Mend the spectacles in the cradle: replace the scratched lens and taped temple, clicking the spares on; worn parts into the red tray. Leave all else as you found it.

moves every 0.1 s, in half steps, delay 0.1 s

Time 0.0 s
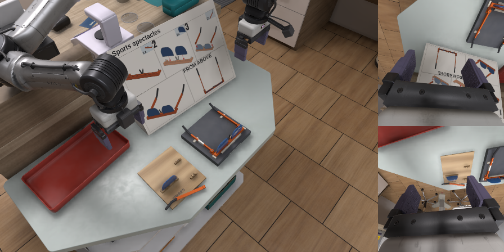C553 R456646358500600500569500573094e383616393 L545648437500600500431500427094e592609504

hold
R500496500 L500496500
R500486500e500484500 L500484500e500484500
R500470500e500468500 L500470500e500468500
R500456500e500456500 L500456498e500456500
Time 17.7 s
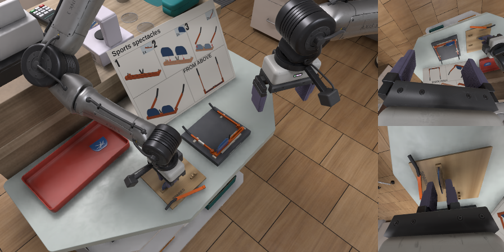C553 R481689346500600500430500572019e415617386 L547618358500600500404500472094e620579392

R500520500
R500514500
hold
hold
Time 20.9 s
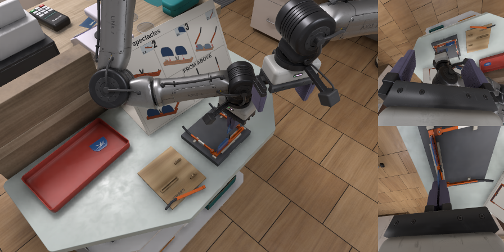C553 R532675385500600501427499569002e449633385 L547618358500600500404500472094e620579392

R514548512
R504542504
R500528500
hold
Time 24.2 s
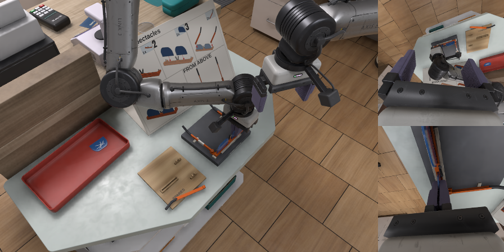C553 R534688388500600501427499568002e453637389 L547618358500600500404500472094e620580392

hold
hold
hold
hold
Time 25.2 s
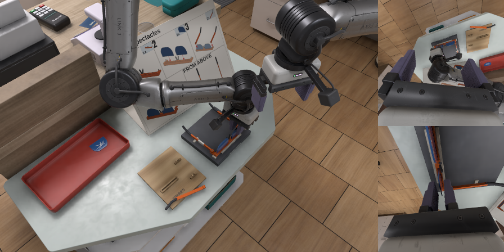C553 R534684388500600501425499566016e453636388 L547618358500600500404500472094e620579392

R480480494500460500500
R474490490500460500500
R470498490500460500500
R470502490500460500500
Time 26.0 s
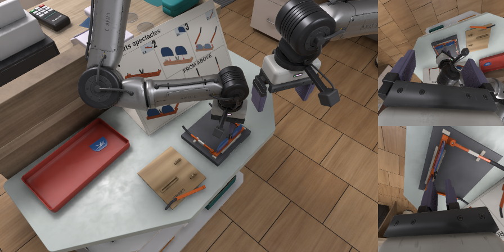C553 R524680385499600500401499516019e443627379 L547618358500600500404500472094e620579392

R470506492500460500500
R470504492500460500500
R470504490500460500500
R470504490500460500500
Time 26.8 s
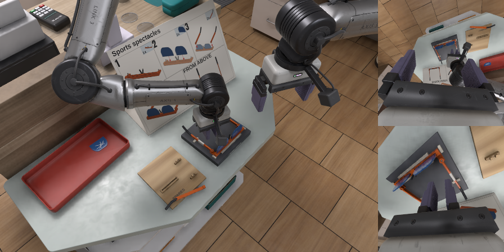C553 R512682381499600500409500458019e433617374 L547618358500600500404500472094e620579392

R476518494500462498500
R482522494500462500500
R490520496500468500500
R498516498500478500500
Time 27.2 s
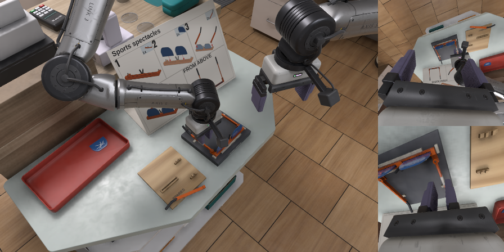C553 R506685379500600500424500435019e429613373 L546618358500600500404500472094e620579392

R500510500500488500500
hold
hold
hold
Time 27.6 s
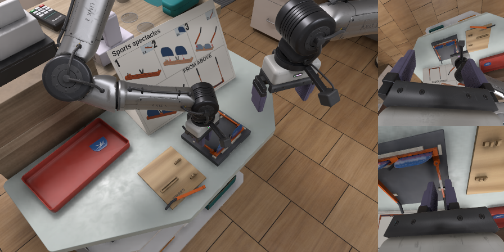C553 R506688379500600500432500427019e430613372 L547618358500600500404500472094e620579392

R500514502500502500495
R500526502
R500530504
R498524502
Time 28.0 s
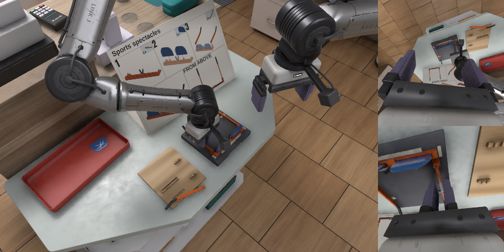C553 R506691379500600500431500427014e430614373 L547618358500600500404500472094e620579392

R498514500
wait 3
R500500500500500500487
hold
R500498500500498498500
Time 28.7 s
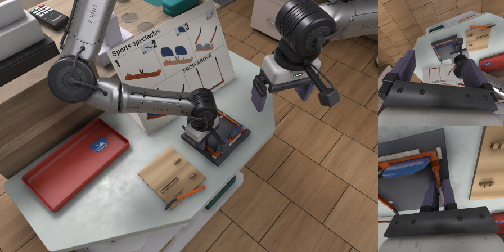C553 R506693379500600500431500427014e431616374 L547618358500600500404500472094e620579392

R500498498500494500500
R498498498500492500500
R498498498500494500500
R498496500500496500500
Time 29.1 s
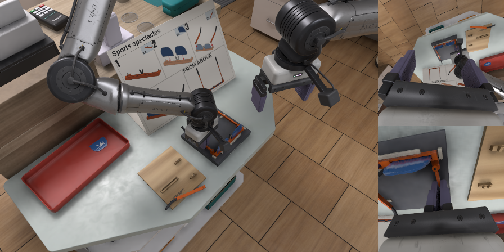C553 R506693379500600500434500425003e431615373 L547618358500600500404500472094e620579392

hold
hold
hold
R500498500
R500494500
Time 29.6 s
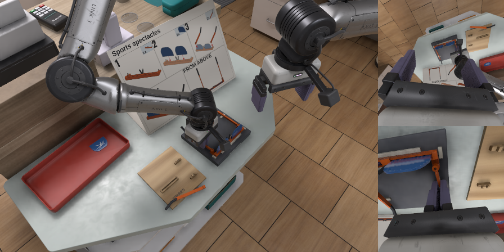C553 R506693379500600500435500424003e431615373 L547618358500600500404500472094e620579392

R500490498
R500488498
R500486500
R500486500
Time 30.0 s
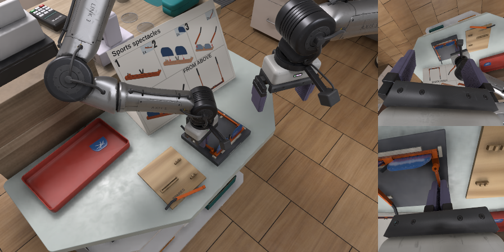C553 R506691379500600500435500424003e430614373 L547618358500600500404500472094e620579392

R500490500
hold
hold
hold
hold
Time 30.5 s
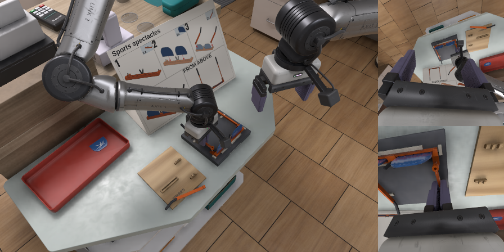C553 R506689379500600500435500424003e430613372 L547618358500600500404500472094e620579392

hold
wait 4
R494474498
R480450496500502500500
R446454488500512500500
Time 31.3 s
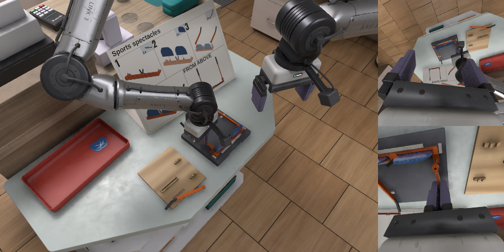C553 R505685379500600500435500424003e429612372 L547618358500600500404500472094e620579392

R414478482500524500500
R396494482500530500500
R394502480500530500500
R394506478500530500500
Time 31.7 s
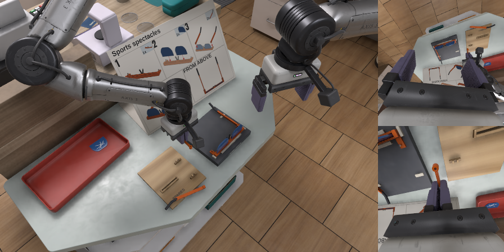C553 R487681376500600500423500436003e414604376 L546618358500600500404500472094e620579392

R394506478500530500500
R394506478500530500500
R394506480500530500500
R394506480500530502500
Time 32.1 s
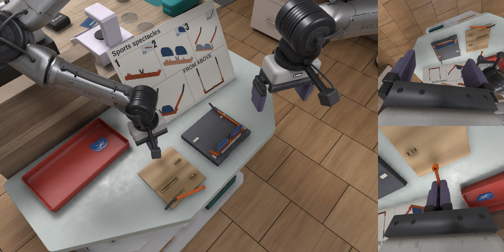C553 R465682371501600500411500454003e398595385 L547618358500600500404500472094e620579392

R394504478500530502500
R394504478500530500500
R394506478500530500500
R394506478500528500500
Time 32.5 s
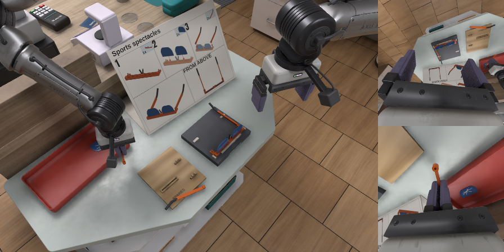C553 R443683367500600500403500474003e388585394 L547618358500600500404500472094e620579392

R396504480500528500500
R396504480498530500500
R396508480498530500500
R404520480500526500500
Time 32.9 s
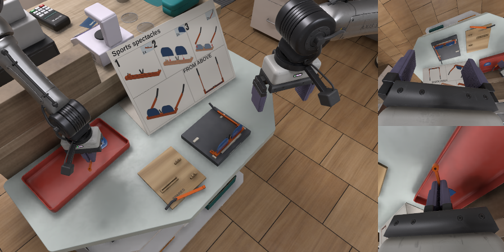C553 R421684363500600499400500496003e383578400 L547618358500600500404500472094e620579392

R416532484500522500500
R448548490500514502500
R478558496
R498550498
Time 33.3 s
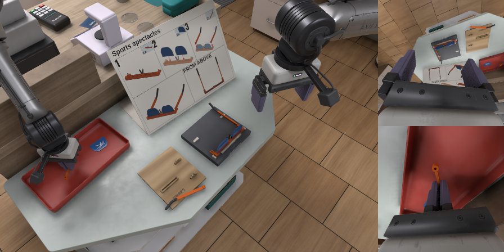C553 R406692360500600500400500509003e382578401 L546618358500600500404500472094e620579392

R502534500
R500516500
R498506500
R500500500
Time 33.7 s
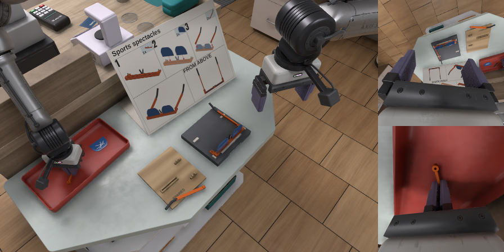C553 R406698360500600500400500509003e385584399 L547618358500600500404500472094e620579392

hold
R502500500500500498517
hold
R500500500500500500500
hold
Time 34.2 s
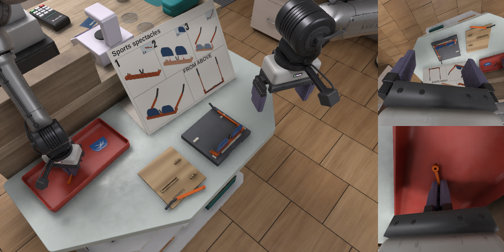C553 R406698360500600500400500509003e385584399 L547618358500600500404500472094e620579392

hold
hold
hold
hold
R500472500 L490510496498508506460
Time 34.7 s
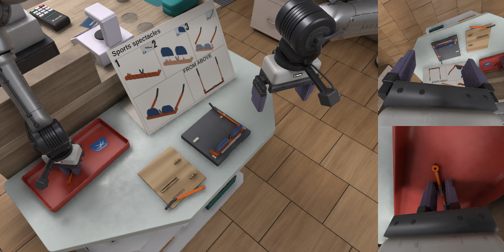C553 R406698360500600500400500509020e385584399 L547618358500600500404500472094e620579392

R504442498 L482520492496516512460
R520426492500506500500 L472528488496524518460
R546432486500514500500 L470532486496528522500
R576458478500524500500 L470534486498530524460
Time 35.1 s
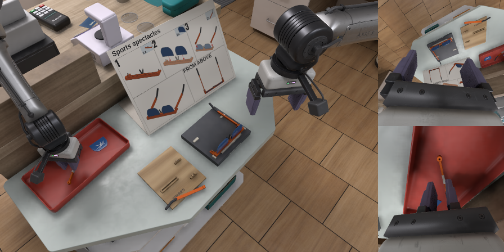C553 R409687359500600500401500512020e382578402 L542622356490600499402490485084e620583393

R594488476500532500500 L470534486498528524460
R606504472500536498500e532536456 L468534488498528524460
R606504472500536500500e538540452 L468534488500530524460
R604502470500536500500 L468534488502530524468
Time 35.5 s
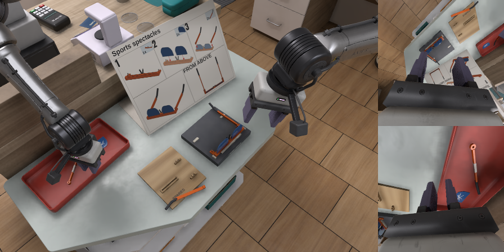C553 R429684354500600499406500534020e385581397 L536629353473596502404473506048e618590394

R602504472502536500500 L468534488504530524500
R602504470500536500500 L468534490504528524500
R604504470500538500500 L468534490506528524500
R604504472500538500500 L468532490506530522500
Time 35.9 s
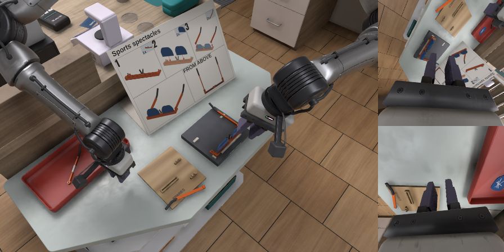C553 R450684347500600500418500557020e394590387 L529636351458590512413457524021e614597395

R602504472500536500500 L470532490508530522500
R602502470500536500500 L470532490508528522500
R602504472500536500500 L472532490510528520500
R602506472500536500500 L478526492508524516500
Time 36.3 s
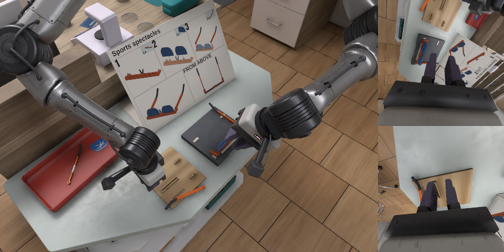C553 R472685341500600500436500577020e407600379 L523643349449581527428442538021e605603395

R594510474500534500500 L484516494506516512500
R570520480498528498500 L492508498
R540528490498520500500 L498504500
R514522498500510500500
